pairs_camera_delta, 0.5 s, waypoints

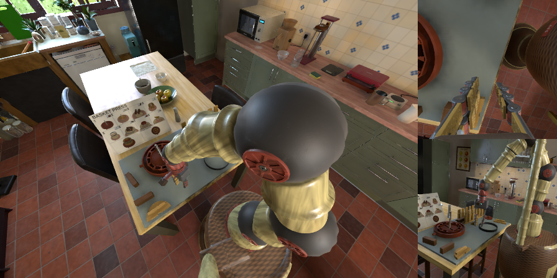R -138 223 738, -4 61 79, 81 48 -34, 32. Base. Camera 911, 0 -57 -82

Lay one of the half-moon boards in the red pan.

position x=-131 y=+114 z=+11 rotation rx=-1.8 ry=+8.3 rz=+15.5 | base forward=+0 left=+0 turn_left=+0.0
